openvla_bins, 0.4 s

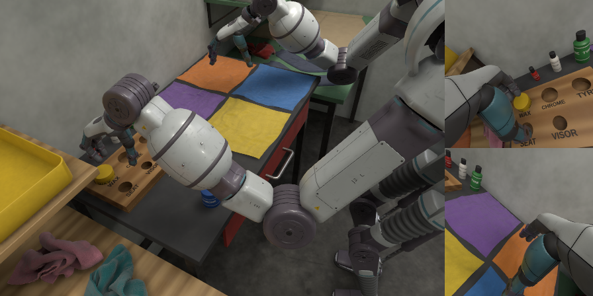R 31 -322 1201, 7 73 68, -95 -15 27, 119, tips 21 -14 152, 30 130 154, 6 130 155. L -286 23 871, 5 73 69, 95 17 -25, 74, tips 22 -10 153, 30 -105 155, 6 -105 155. Base. Camera 1560, -7 -73 -68

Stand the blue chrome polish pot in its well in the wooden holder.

128 128 128 128 128 128 255 128 128 128 128 128 128 128 128 128 182 135 115 128 128 128 160 128 128 128 128 128 128 128 128 128 128 128 128
